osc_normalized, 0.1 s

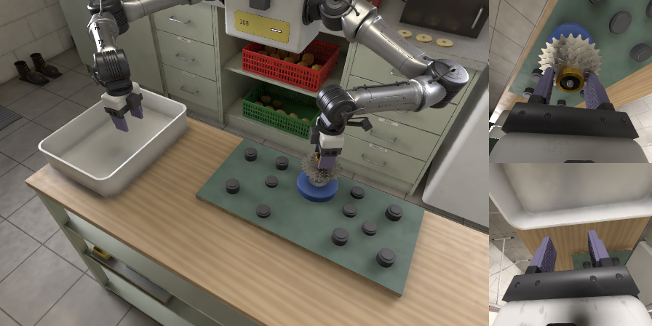R 602 -151 191, 0 0 -100, -100 -6 0, 55. L 417 376 149, 0 1 -100, 86 51 0, 53. Base. Camera 1103 520 813, -60 -35 -72, -50 87 0

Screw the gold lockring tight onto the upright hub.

[0.000, 0.000, 0.000, 0.000, 0.000, 0.000, -0.17, -0.002, -0.001, 0.000, 0.000, 0.000, -0.006, 0.37, 0.000, 0.000, 0.000]
